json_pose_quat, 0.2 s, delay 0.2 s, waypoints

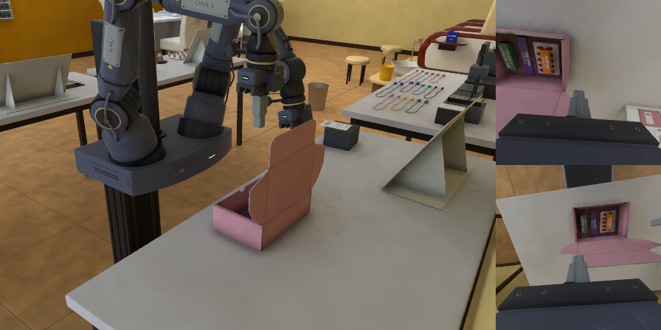R 492 -152 1109, 0 -1 -100, 4 100 -1, 0. L 463 116 949, 25 -4 -97, 4 100 -3, 0. Base. Camera 969 -885 1409, -51 75 -42, 82 58 3
{"right": {"position": [0.492, -0.152, 1.109], "rotation": [0.002, -0.019, -1.000, 0.003], "gripper": 0.000}, "left": {"position": [0.463, 0.116, 0.949], "rotation": [0.127, 0.016, 0.992, -0.016], "gripper": 0.000}, "base": [0.000, 0.000, 0.000]}

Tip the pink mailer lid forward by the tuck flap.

{"right": {"position": [0.528, -0.076, 1.108], "rotation": [-0.001, -0.018, -1.000, 0.000]}, "left": {"position": [0.536, 0.149, 0.974], "rotation": [0.170, 0.016, 0.985, -0.018]}}
